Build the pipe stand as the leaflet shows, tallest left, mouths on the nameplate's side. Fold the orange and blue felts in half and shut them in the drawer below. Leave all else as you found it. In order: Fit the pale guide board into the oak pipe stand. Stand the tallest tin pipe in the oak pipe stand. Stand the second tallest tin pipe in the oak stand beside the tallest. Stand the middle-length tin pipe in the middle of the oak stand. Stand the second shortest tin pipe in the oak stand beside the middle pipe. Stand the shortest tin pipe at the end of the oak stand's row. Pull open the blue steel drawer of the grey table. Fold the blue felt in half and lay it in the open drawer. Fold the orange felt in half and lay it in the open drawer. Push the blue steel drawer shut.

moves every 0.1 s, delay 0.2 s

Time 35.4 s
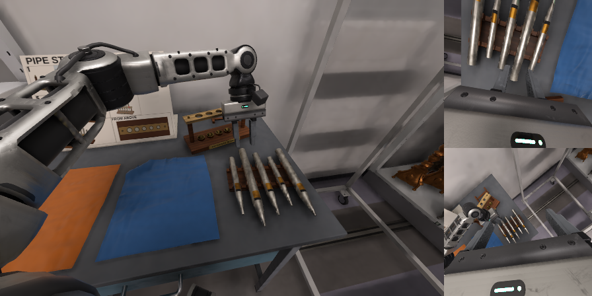C539 R557481310517582554595500470110e592476241 L518576335510596473401508489034e448523317

L500505499
hold
hold
hold
hold
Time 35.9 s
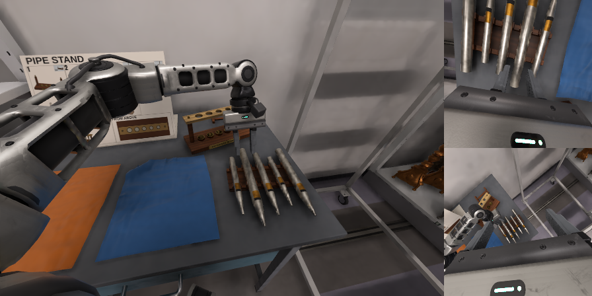C539 R557481310517582554595500470110e592477241 L519580334510596473401508491034e448526318

hold
L500507499
L500514498
L500516497
L501515497
L502514496
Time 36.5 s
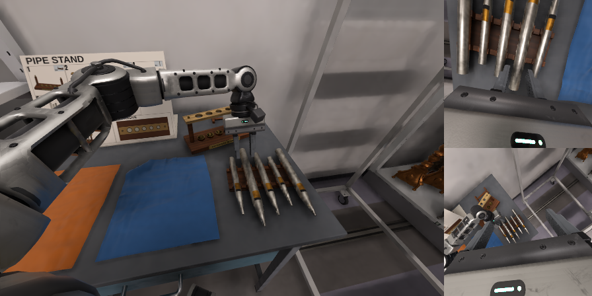C539 R557481310517582554595500470110e592477241 L519585333510596473401508491034e448528318

L502512496
L501507498
hold
hold
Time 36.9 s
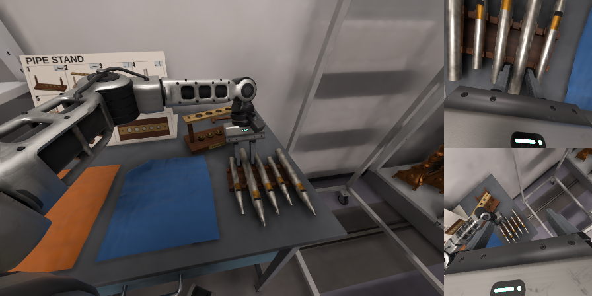C539 R557481310517582554595500470110e592476241 L519589332510596473401508491034e448530318

L500500500500500500485
hold
hold
hold
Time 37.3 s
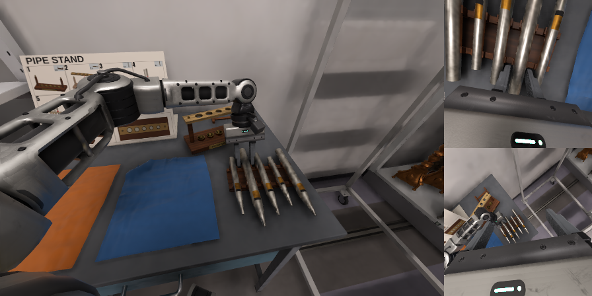C539 R557481310517582554595500470110e592477241 L519589332510596473401508491023e448531318

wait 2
L500487500e501491500
L499474501500499501500e500483499
L497464502503499502500e498478498
L495459504507498503500e496476497
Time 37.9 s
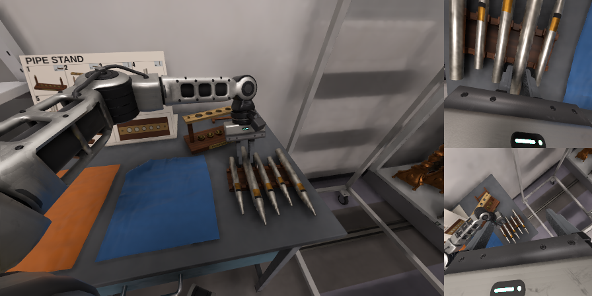C539 R557481310517582554595500470110e592477241 L519584332510596474401508490023e448527318

L490455507514497504500e491469495
L485453511520496506500e489463492
L482451513523494508500e491461489
L481451514525494509500e493463487
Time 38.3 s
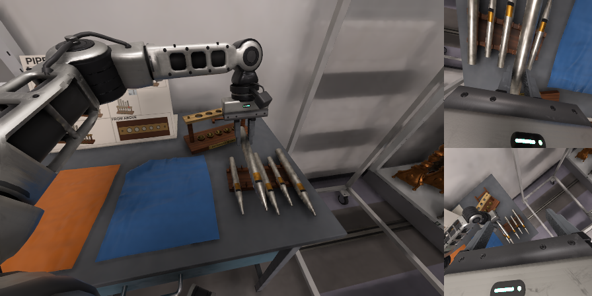C539 R557481310517582554595500470110e593477241 L514562336503600498401503486023e444514315

L480452514526494510500e494465485
L480454514526493509500e496467484
L480456514526493509500
L480458513526494510500
